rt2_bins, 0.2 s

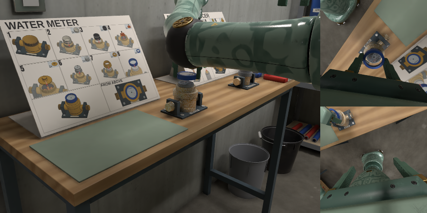R 398 -105 318, 0 0 -100, 0 -100 0, 110. L 607 52 112, 0 0 -100, 82 57 1, 56. Base. Camera 37 673 319, 69 -63 -35, -67 -74 2

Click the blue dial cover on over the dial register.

0 128 128 128 128 128 128 0 128 127 128 128 128 128 145 128 128 128
